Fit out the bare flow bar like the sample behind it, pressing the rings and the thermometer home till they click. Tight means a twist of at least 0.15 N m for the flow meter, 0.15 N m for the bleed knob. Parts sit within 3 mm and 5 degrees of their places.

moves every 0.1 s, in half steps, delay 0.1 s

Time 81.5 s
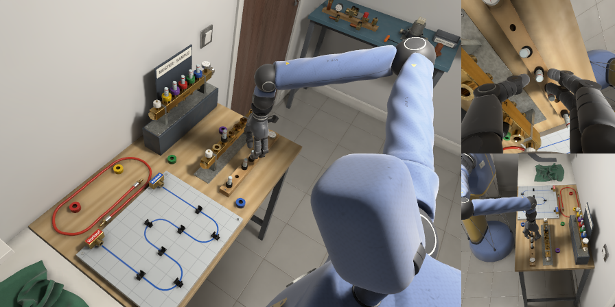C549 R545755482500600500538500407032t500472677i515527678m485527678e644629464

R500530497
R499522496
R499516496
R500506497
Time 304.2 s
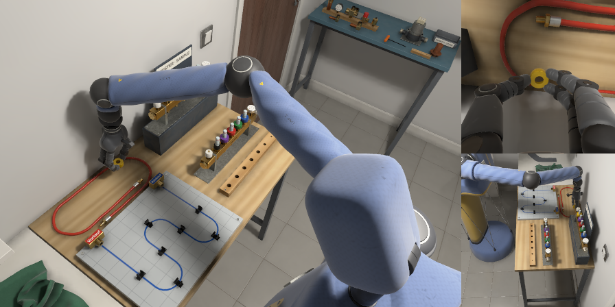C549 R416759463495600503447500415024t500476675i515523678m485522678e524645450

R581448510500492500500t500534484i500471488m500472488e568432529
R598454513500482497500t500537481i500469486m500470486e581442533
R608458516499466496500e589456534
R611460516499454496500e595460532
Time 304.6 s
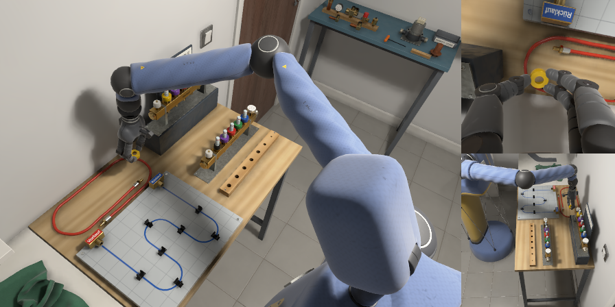C549 R431750465494600504453501412024t500476675i515523678m485522678e540632457

R612460515499450496500e593458526
R613458517500448493500
R612456515498448494500
R611458516498448494500
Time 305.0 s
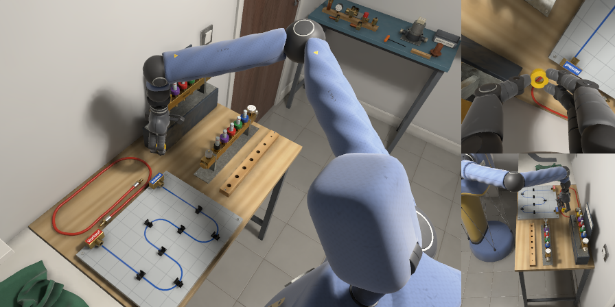C549 R458740470496600503492502400024t500476675i515523678m485522678e562621464

R611460516499448496500e595464508
R608460516499450496500
R601462513499454496500
R593468512499458496500
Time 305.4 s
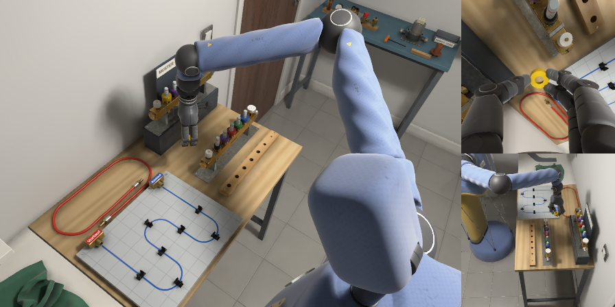C549 R482732474497600502530502405024t500476675i515523678m485522678e585613466

R581474513499462496500
R573480512499468496500e559486497
R562486507498472497500e549490496
R551488505498478497500
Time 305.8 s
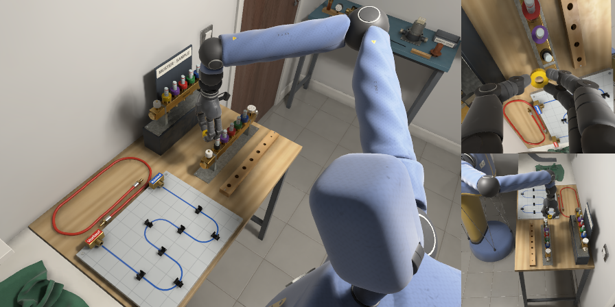C549 R500727477499600501554501416024t500476675i515523678m485522678e602609465

R541492502500486497500
R530494503
R516496501500498500500
hold
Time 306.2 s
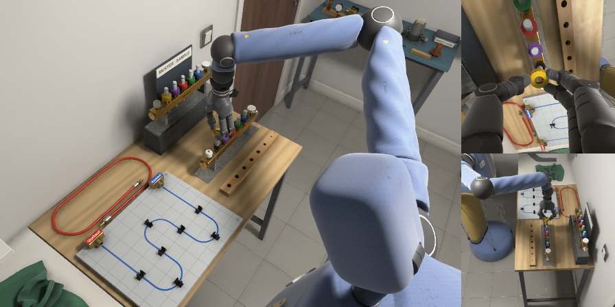C549 R508726478500600501561501421024t500476675i515523678m485522678e611608465

R499498496499500498500
hold
hold
R502508496496500501500
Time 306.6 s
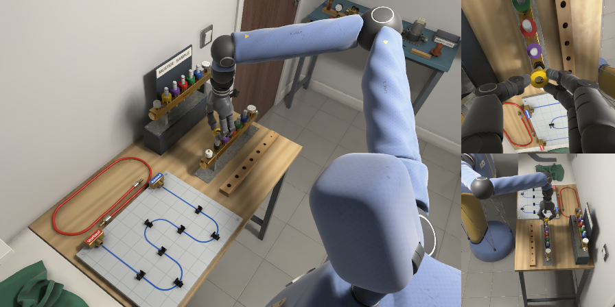C549 R508726478500600500562500421024t500476675i515523678m485522678e611608465

R502520496493500500500
R500526497494500502500
R499524496
R501522494
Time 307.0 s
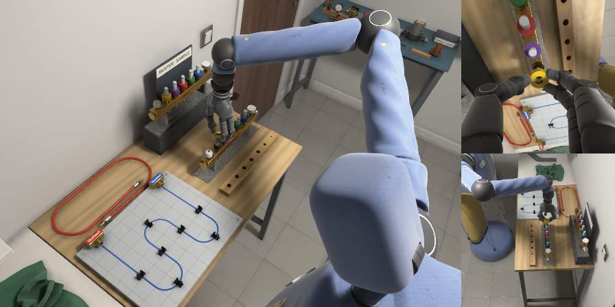C549 R508731478499600496562497421024t500476675i515523678m485522678e611611466

R499520496
R498522497e492510503
R500526497
R500528497
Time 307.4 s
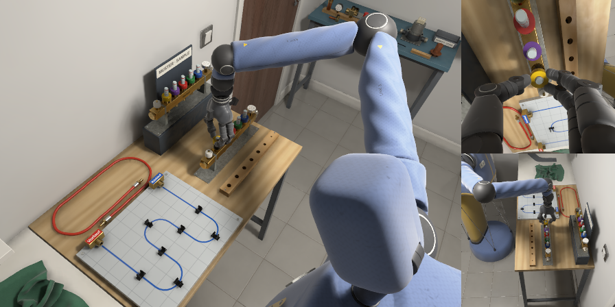C549 R508737477499600496562497422024t500476675i515523678m485521678e610614467

R500528497
R499530496
R499528496
R499524496
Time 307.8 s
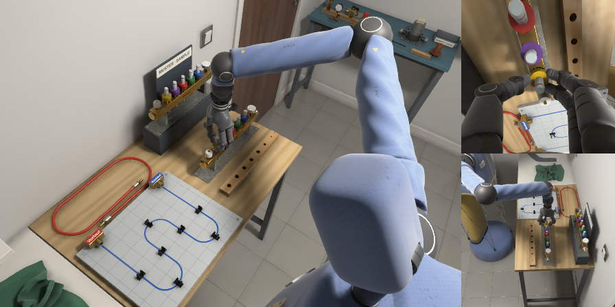C549 R508743478499600496562497421023t500476675i515523678m485521677e609617468

R502528496
R502528496
hold
hold
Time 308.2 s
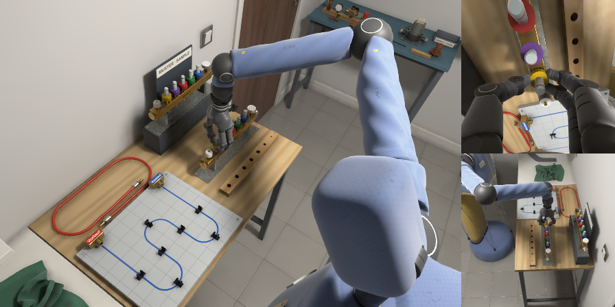C549 R508744478499600496562498421023t500476675i515523677m485521677e609618468

R501520494
R501510494
R501500494
R501492494
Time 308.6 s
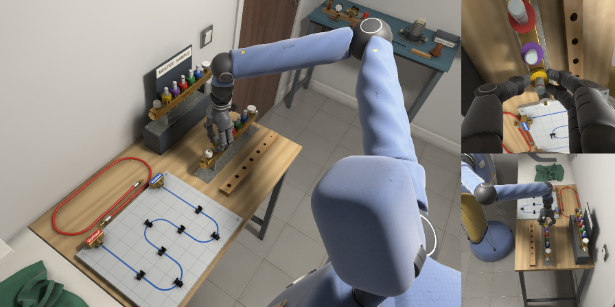C549 R508744478499600496562497421023t500476675i515523677m485521677e609618468

R501490494
hold
hold
R501494494t500519493i500483495m500484495
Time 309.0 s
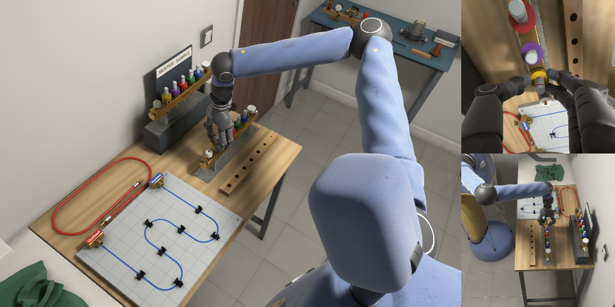C549 R508743478499600496562497421023t500476675i515523677m485522677e609618468

Rt500501500i500499500m500499500
Rt500499500i500501500m500501500
R499492496t500498500i500503500m500503500
R499484496t500498499i500504499m500504499e496490498
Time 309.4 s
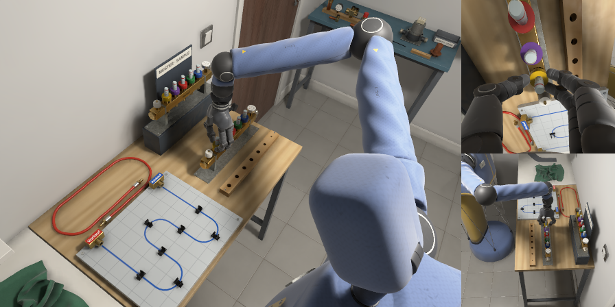C549 R508743477499600496562497421028t500473676i515525678m485523678e610618468

R499472496t500493500i500509500m500510500
R499460498502500499500t500487500i500511500m500513500
R499454498t500490501
R500444497
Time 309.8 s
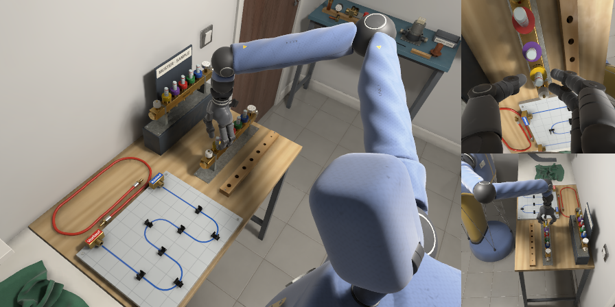C549 R508737477499600496562498422048t500464676i515534678m485534678e610615467

R502434496502500499500
R512428489i500501500e519466486
R526426478503500500500
R547440463
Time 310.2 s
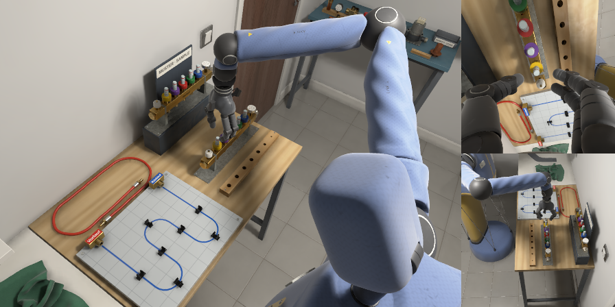C549 R510723476499600497562498421054t500461676i515537678m485538678e613608464

R566458452502500499500
R573470447e568496485
R573476447500500497500
R564480451500500497500
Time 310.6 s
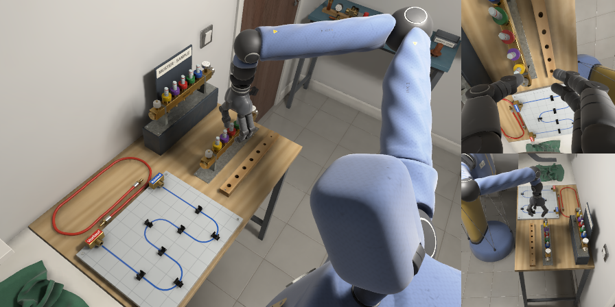C549 R524714467499600499562500421054t500461676i515538678m485538678e628605461

R555484457
R544488465500500497500
R533490474
R517492485
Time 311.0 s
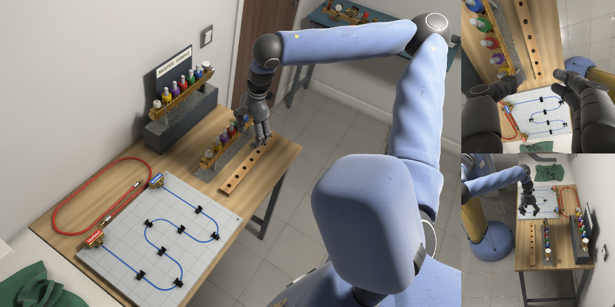C549 R536711459500600501562501421054t500461676i515538678m485538678e641607458

R505496494
hold
R499498496500500500500
hold
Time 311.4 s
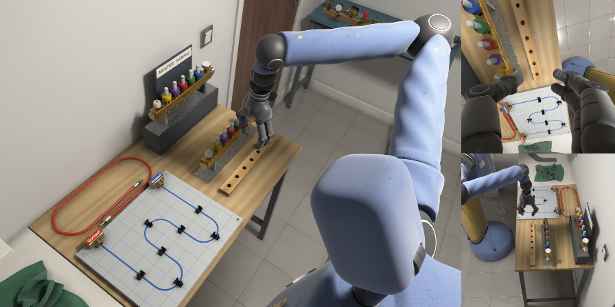C549 R537711458500600500562500421054t500461676i515538678m485538678e643607458

hold
hold
hold
hold
